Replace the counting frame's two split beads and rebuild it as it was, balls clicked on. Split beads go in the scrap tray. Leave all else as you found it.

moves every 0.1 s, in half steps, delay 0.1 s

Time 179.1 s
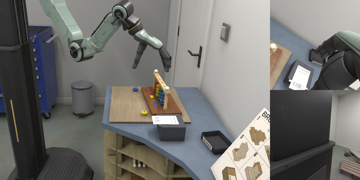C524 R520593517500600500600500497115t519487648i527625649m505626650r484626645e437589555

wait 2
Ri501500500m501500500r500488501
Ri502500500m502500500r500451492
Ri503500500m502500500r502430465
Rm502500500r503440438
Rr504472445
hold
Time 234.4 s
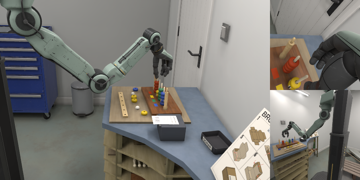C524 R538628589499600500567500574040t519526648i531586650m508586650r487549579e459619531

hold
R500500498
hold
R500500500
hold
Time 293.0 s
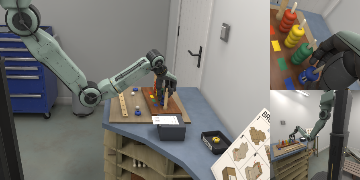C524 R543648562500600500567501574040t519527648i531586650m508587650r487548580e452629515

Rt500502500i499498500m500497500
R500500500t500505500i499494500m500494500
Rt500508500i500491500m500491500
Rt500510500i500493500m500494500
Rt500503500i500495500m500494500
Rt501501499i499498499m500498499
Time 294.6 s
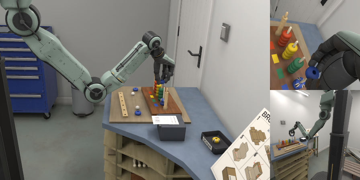C524 R536627563501600500568500574025t519533648i531578650m508577650r487549571e458624518

R418540516r500501497
R422550512
R426560512
R434566513r500501499
R444574511
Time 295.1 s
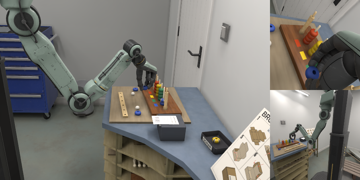C524 R515640567501600500568500574025t519533648i531578650m508577650r487551568e439636516

R454578509
R470578507
R484572502
R494554500
R500532500
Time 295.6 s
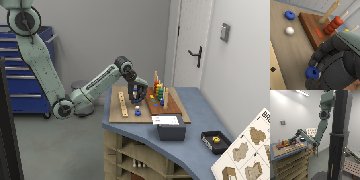C524 R506660569500600499567500574025t519533648i531578650m508577650r487551567e421644511

R500514500
hold
hold
R500500500t501510498i499494499m500495499
R502502500t500504499i500498499m500498499
Rt500499500i500501500m500501500
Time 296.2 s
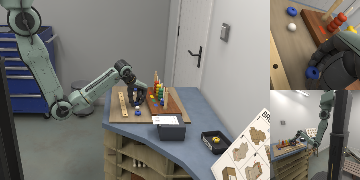C524 R506663569500600500567500574025t519533648i531578650m508577650r487551567e419644510

hold
Rt500499500i500501500m500501500
R500496498t500499500i500501500m500501500
R500476500t500497500i500503500m500503500
R502452500t500494500i500506500m500507500r500499503
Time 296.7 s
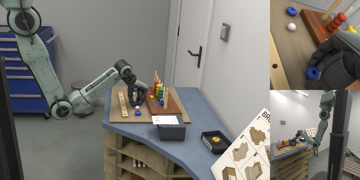C524 R506663569500600500567500574029t519531648i531580650m508579650r487551567e419644510

R512432498t500495500r500497507
R524422495t501498500r500497508
R542416493r500498507
R558414491r500500505
R572418486r500500504
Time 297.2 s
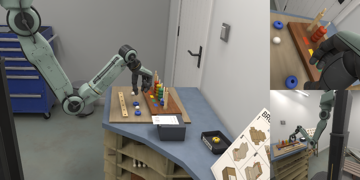C524 R513642567500600500567500574040t520526648i531586650m508586650r487548577e432640515

R580426484
R590442484r500500501
R594460484
R580488484
R560508487502502498500
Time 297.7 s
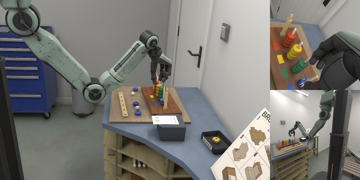C524 R537626563500600500567501574040t520526648i531586650m508586650r487548579e456625518

R532512493
hold
hold
hold
R500502500
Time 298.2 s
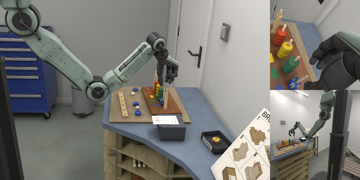C524 R542628562500600500568500573040t520526648i531586650m508586650r487548579e460622517

hold
hold
R500502502
hold
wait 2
R498520500
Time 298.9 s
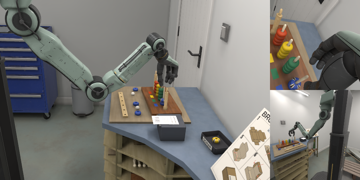C524 R543628562500600500568500573040t520526648i531586650m508586650r487548579e460623517

R498542500
R500560500
R500570500
R500572498
R500566498
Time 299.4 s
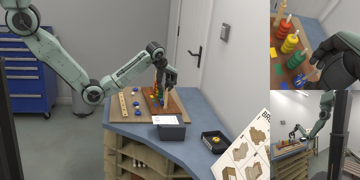C524 R543641562500600500568500573040t520526648i531586650m508586650r487548579e455627516

R500550500
R500532500
R498516500
hold
hold
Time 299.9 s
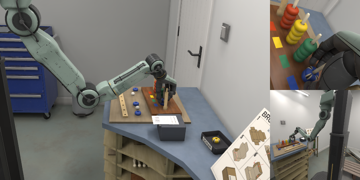C524 R542653562500600500568500573040t520526648i531586650m508586650r487548579e450630515

hold
hold
hold
R500498500
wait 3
Rt500502500i500497500m500496500
R500502502t500506500i500493500m500493500
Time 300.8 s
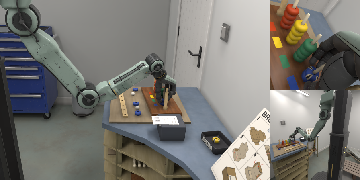C524 R542652562500600500568500573040t520526648i531586650m508586650r487548579e450630515

Rt500509500i500490500m500490500
Rt500510501i500495500m500495500
Rt500500501i499495500
Rt500503499i499498499m500497499
Rt501509497i499495499m500494498r500500497
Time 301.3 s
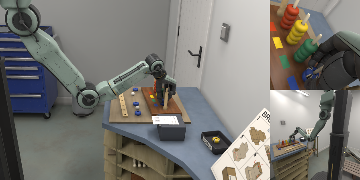C524 R542653562500600500568499573028t519531650i531578650m508579650r487548579e450630515

R500496500t501515495i499494498m500493497r500500496
R500474500
R500446500t501515496i499491498m500491497r500500496
R500430500
R500422500r500500497
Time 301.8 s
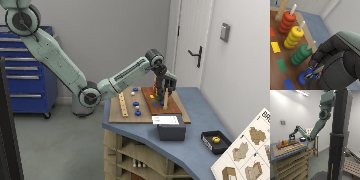C524 R542645562501600500568499573025t520533648i531577650m508577650r487548574e452629515

R500424500r500501497
R502428496
R512438482500510500500r500501497
R523450463500522498500
R539472441502528496500r500501498
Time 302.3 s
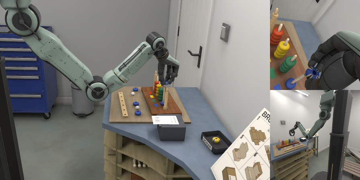C524 R544625560501600500572499569025t520533648i531576650m508577650r487549570e460623517

R550492423502532494500
R556508413502536494500r500502499
R556516415502536494500
R554522417500536494500
R554528417500536492500
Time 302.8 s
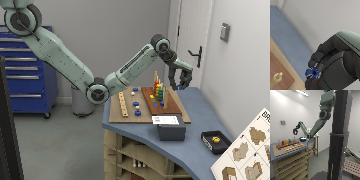C524 R559625538506600501590494543025t520533648i531576650m508577650r487551568e462622510

R554530419500536492500
R554532417500536494500
R554534419502536492500
R554538419502536492500
R552540419500536492500
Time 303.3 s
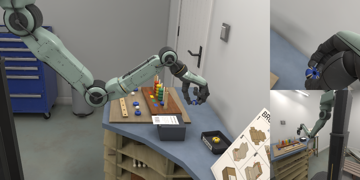C524 R574634515512599500599488509025t520533648i531576650m508577650r487552568e463622503

R552540419500536492500
R552540421500536492500
R552542423500536492500
R552546425500536492500
R548548431500534492500
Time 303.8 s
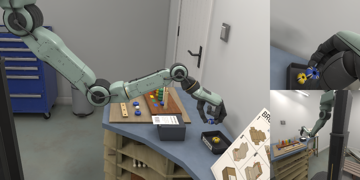C524 R589645492517599496595483475025t520533648i531576650m508577650r487552568e466619499

R539544445500528494500
R527536461500520494500
R514520482500512496500
hold
R500500502
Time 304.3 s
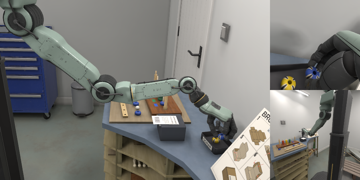C524 R597654480519598494588480456025t520533648i531576650m508577650r487552568e472613496

hold
hold
hold
R498522500
R498544502
R500548502
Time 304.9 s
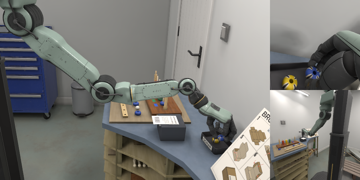C524 R597658481519598493588480456025t520533648i531576650m508577650r487552568e472613496

R502534500
R500518500
Rt502516496r500500499
hold
hold
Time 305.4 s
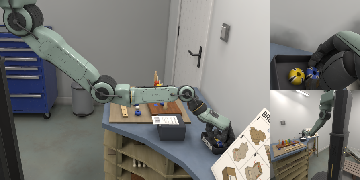C524 R597664481520598493588480457025t520533648i531576650m508577650r487552568e471614496

R500502500t502512497i499494498m499494498
Rt500504499i500498499m500498499
Rt499500500i500501500m500501500
Rt500499500
R500500500i500501500m500501500
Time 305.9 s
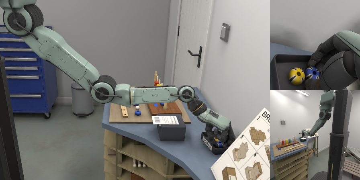C524 R597664481520598493588480457027t520531648i531578650m508578650r487552567e471614496

R500496500t500499500i500501500m500501500
R498476502t500497500i500503500m500503500
R496456506500496500500t500493500i499509500m500508500r500499504
R486444522498490500500t500494500i499507500r500499506
R473442541498484502500t500498500m500504500r500499507
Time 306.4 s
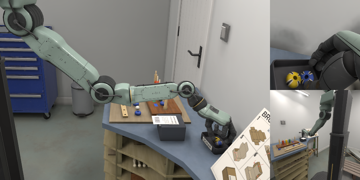C524 R596657482520598494589479459039t520526648i531584650m508584650r487551569e471614497

R461440559498478504500t500501500r500499507
R454438569498474504500r500499506
R450440575498472506500r500498504
R448442575498472506500r500499502
R448448579500472506500r500499501
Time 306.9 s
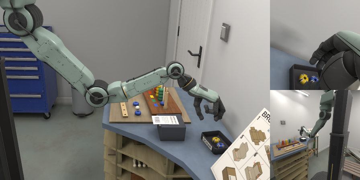C524 R584640500518598495596481480041t520526648i530586650m508586650r487549579e464621501

R446452583500472506500r500500501
R446456585498472506500
R444460587498472504500
R442464589500472504500
R442468589500472506500
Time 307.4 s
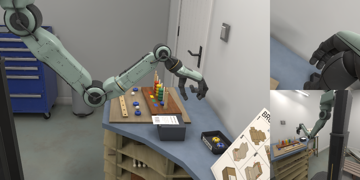C524 R569628523516599498598484506041t520526648i530586650m508586650r487548580e460624507

R442472589498472506500
R442478589498472506500
R442482591500472506500
R440486591500472506500
R440492593498472506500
